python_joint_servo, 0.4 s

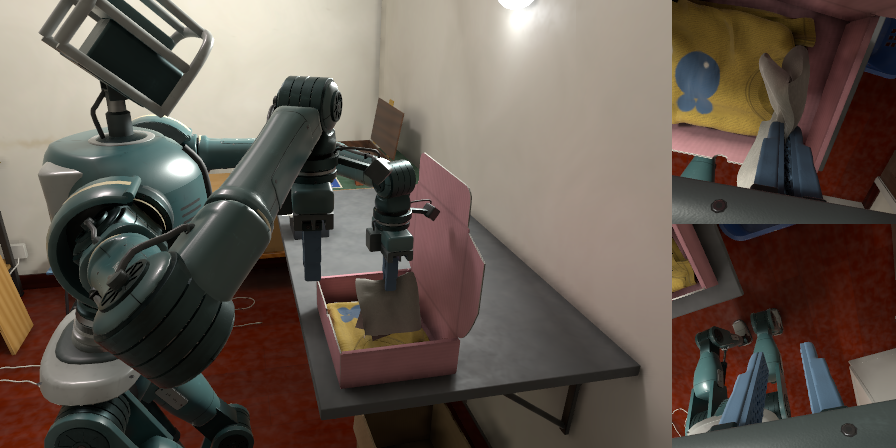R joints 129 72 -91 125 -57 112 -114, 294 -289 350, -1 0 -100, -10 -99 0, 30. L joints 90 0 -86 71 88 -93 71, 478 -69 175, 1 0 -100, 0 -100 0, 3. Torso joints 390. Base. Camera 202 -875 666, 19 90 -40, 98 -21 0
right.servo_j([2.246, 1.251, -1.580, 2.182, -1.003, 1.954, -1.998])
right.gripper.move(0.030)
left.servo_j([1.569, -0.004, -1.510, 1.236, 1.544, -1.625, 1.235])
left.gripper.move(0.003)
torso.move(0.390)
base.move(0.000, 0.000, 0.000)

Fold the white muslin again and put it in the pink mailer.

right.servo_j([2.245, 1.252, -1.580, 2.182, -1.003, 1.953, -1.999])
left.servo_j([1.532, -0.027, -1.531, 1.212, 1.516, -1.592, 1.225])
left.gripper.move(0.005)
